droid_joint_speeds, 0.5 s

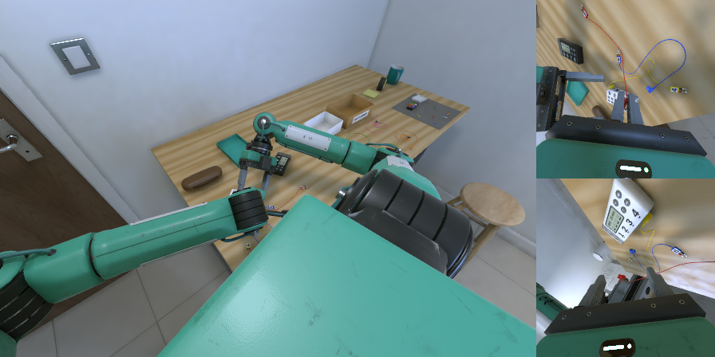R joints 7 60 -9 106 -70 98 41, 409 -353 106, -30 69 -66, -38 -72 -58, 76. L joints 75 -16 -101 99 -137 75 -35, 363 -306 100, 36 -41 -84, -28 81 -51, 7. Torso joints 652. Camera 104 -64 641, 42 -51 -75, -77 -64 0

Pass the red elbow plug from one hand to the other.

[0.10, -0.02, -0.10, -0.07, 0.00, 0.00, -0.72, 0.31, 0.04, 0.02, 0.04, -0.10, 0.32, -0.03, -0.31, 1.00, 0.003]
